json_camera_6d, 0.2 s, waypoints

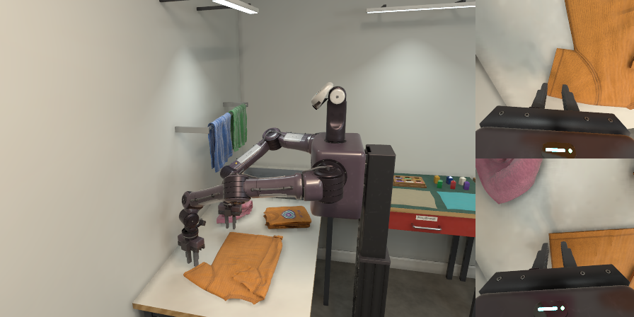R -35 344 1753, 4 95 30, 97 5 -26, 25. L -192 439 1469, 3 95 31, 82 15 -56, 28. Base. Camera 1713, -4 -95 -31
{"right": {"position": [-0.035, 0.344, 1.753], "rotation": [0.257, -0.302, 0.918, 0.966, 0.046, -0.255], "gripper": 0.025}, "left": {"position": [-0.192, 0.439, 1.469], "rotation": [0.575, -0.270, 0.772, 0.817, 0.152, -0.556], "gripper": 0.028}, "base": [0.000, 0.000, 0.000]}

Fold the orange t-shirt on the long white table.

{"right": {"position": [-0.033, 0.354, 1.755], "rotation": [0.257, -0.311, 0.915, 0.966, 0.047, -0.255], "gripper": 0.025}, "left": {"position": [-0.190, 0.450, 1.472], "rotation": [0.580, -0.269, 0.769, 0.814, 0.156, -0.559], "gripper": 0.028}, "base": [0.000, 0.000, 0.000]}
